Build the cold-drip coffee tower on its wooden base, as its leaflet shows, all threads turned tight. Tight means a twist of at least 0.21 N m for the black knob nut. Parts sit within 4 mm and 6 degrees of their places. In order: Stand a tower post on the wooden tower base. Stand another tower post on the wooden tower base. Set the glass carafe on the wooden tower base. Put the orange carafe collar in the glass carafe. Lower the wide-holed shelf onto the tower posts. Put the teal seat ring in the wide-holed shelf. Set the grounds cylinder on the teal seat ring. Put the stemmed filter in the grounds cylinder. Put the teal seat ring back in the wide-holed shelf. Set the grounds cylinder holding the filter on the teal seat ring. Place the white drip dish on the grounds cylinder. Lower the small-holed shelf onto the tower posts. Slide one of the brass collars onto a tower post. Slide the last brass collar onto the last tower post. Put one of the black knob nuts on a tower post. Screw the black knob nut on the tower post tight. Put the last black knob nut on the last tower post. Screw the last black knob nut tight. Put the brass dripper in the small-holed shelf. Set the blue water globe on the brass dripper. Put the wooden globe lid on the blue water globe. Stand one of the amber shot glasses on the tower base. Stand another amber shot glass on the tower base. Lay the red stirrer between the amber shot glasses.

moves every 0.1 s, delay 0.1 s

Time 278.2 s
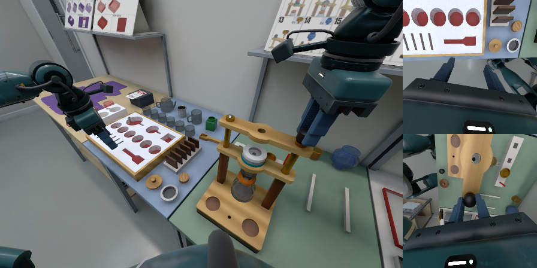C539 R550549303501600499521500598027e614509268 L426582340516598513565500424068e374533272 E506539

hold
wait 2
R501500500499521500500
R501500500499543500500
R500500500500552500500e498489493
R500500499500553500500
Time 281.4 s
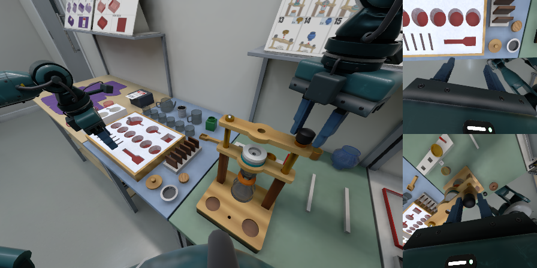C539 R550549303500600499566499425034e610496259 L426583340516598513565500424068e374533272 E506539

R500500500500446500500e504511507
R500500500500446500500
R500500500500446500500
R500501500500446500500
R500500500499446500500e502509507
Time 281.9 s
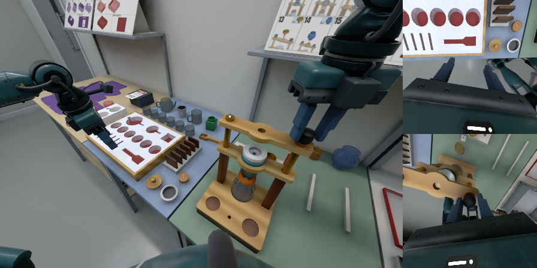C539 R550549303500600499597500525034e613503263 L426582340516598513565500424068e374533272 E506539

R499500500499446500500
R499500500500446501500
R500501500500446501500e503511506
R500500500500446500500
R500500500500446500500
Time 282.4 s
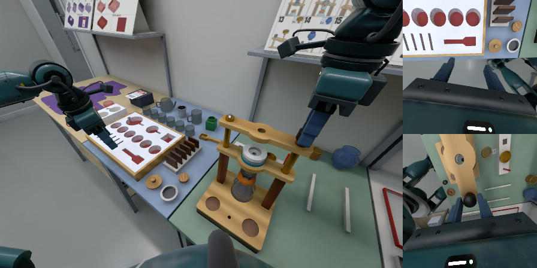C539 R550549303500600499540501592034e613508267 L426582340516598513565500424068e374533272 E506539

R500500500500446501500e501510506
R500500500500446501500
R500500499500446500500
R499500500500446500500e500509506
R500500500500446500500
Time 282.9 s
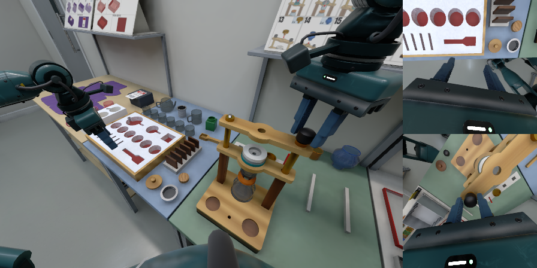C539 R550549303500600499436501577034e614514271 L426582340516598513565500424068e374533272 E506539

R500500500500446500500
R500501500500446500500e500504503
R500501500500446500500e500498499
R500499499500446500500e500499500
R500500500500446500500e500499499
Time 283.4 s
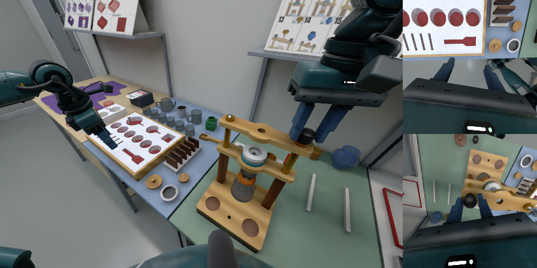C539 R550549303500600499401500487034e614516272 L426582340516598513565500424068e374533272 E506539

R500500500500446501500
R500500500500450501500e500506503
R500500500500469500500
R500500500500488499500
hold
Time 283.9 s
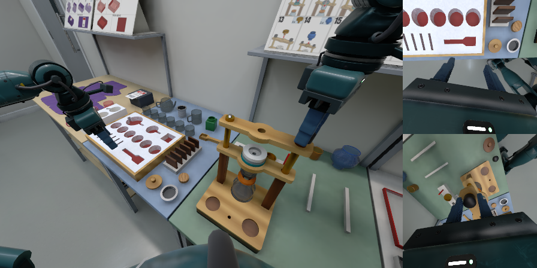C539 R550549303500600499425500434034e614518273 L426582340516598513565500424068e374533272 E506539

R500500500500500500490
hold
hold
R500500500500501500493
hold
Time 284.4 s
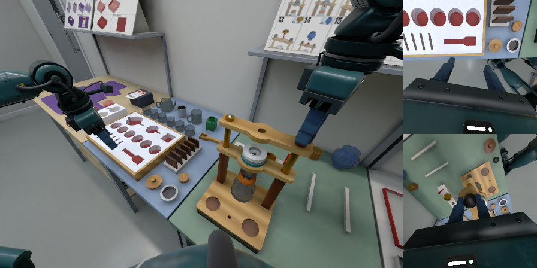C539 R550549303500600499424499435027e614518273 L426582340516598513565500424068e374533272 E506539

hold
R500500500500503500500
R500500500500522500500
R500500500500543500500e500492495
R500500500500552500500
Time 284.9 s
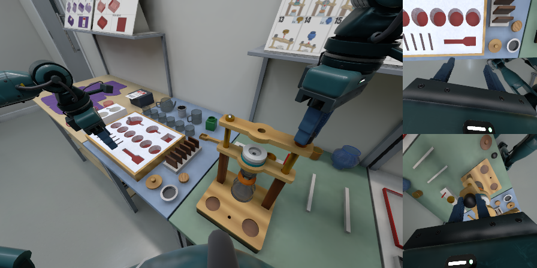C539 R550549303500600499404500472027e614516272 L426582340516598513565500424068e374533272 E506539

R500500500500554500500e500489493
R500500500500554499500
R501500500500554499500
R501500500499554499500e499489494
R501500500499554499500
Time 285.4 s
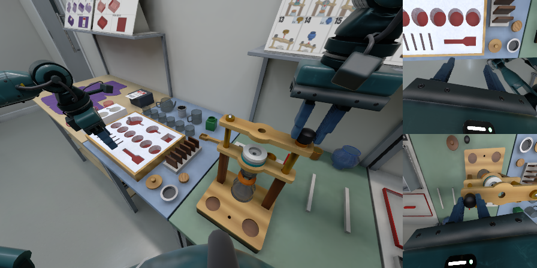C539 R550549303499600499424500566027e614511268 L426582340516598513565500424068e374533272 E506539

R501500500499554499500
R501500500499554499500e497488493
R501500500499554499500
R500501499499554499500
R500500499499554499500e496488494
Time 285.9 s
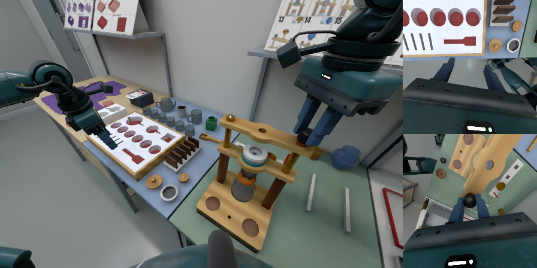C539 R550549303499600499505501600027e613505265 L426582340516598513565500424068e374533272 E506539

R501500499499554499500
R501500500499554499500
R500500500500554499500e495487493
R500500500500554499500
R501500500500554499500
